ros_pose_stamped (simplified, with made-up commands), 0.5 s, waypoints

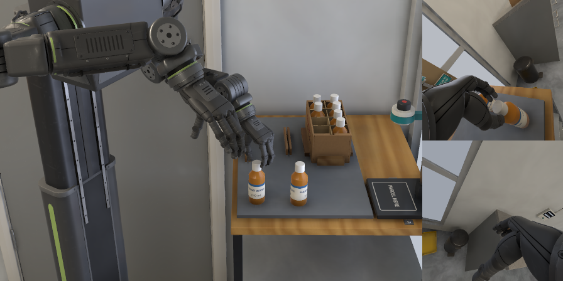R 524 -216 469, 0 0 -100, 100 0 0, 81, tips 13 -10 103, 18 89 104, 3 90 105, -11 90 102, -24 88 86. L 340 225 142, 3 0 -100, -99 16 -3, 34, tips 12 -16 104, 20 -62 106, 5 -62 105, -8 -34 55, -18 -33 50. Base. Camera 1107 -1042 1044, -51 70 -49, 82 57 -3
right_pose: {position: {x: 0.5237, y: -0.2162, z: 0.4691}, orientation: {x: -0.707, y: -0.707, z: 0.000, w: 0.002}}
right_gripper: {position: 0.0806}
right_thumb: {thumb_x: 0.0125, thumb_y: -0.0103, thumb_z: 0.1033}
right_index: {index_x: 0.0178, index_y: 0.0890, index_z: 0.1043}
right_middle: {middle_x: 0.0033, middle_y: 0.0896, middle_z: 0.1053}
right_ring: {ring_x: -0.0105, ring_y: 0.0899, ring_z: 0.1022}
right_little: {little_x: -0.0237, little_y: 0.0878, little_z: 0.0858}
left_pose: {position: {x: 0.3399, y: 0.2248, z: 0.1418}, orientation: {x: -0.649, y: 0.760, z: -0.010, w: 0.010}}
left_gripper: {position: 0.0336}
left_thumb: {thumb_x: 0.0122, thumb_y: -0.0159, thumb_z: 0.1041}
left_index: {index_x: 0.0201, index_y: -0.0618, index_z: 0.1056}
left_middle: {middle_x: 0.0053, middle_y: -0.0622, middle_z: 0.1053}
left_ring: {ring_x: -0.0080, ring_y: -0.0340, ring_z: 0.0553}
left_little: {little_x: -0.0179, little_y: -0.0327, little_z: 0.0498}
base: {forward: 0.0000, left: 0.0000, turn_left: 0.000}

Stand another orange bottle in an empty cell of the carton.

right_pose: {position: {x: 0.5239, y: -0.2164, z: 0.4691}, orientation: {x: -0.707, y: -0.707, z: 0.000, w: 0.002}}
left_pose: {position: {x: 0.3395, y: 0.2253, z: 0.1281}, orientation: {x: -0.646, y: 0.763, z: -0.008, w: 0.005}}
left_gripper: {position: 0.0047}
left_thumb: {thumb_x: 0.0130, thumb_y: -0.0271, thumb_z: 0.1035}
left_index: {index_x: 0.0193, index_y: -0.0525, index_z: 0.1048}
left_middle: {middle_x: 0.0053, middle_y: -0.0518, middle_z: 0.1055}
left_ring: {ring_x: -0.0080, ring_y: -0.0338, ring_z: 0.0554}
left_little: {little_x: -0.0175, little_y: -0.0331, little_z: 0.0488}
base: {forward: 0.0000, left: 0.0000, turn_left: -0.001}
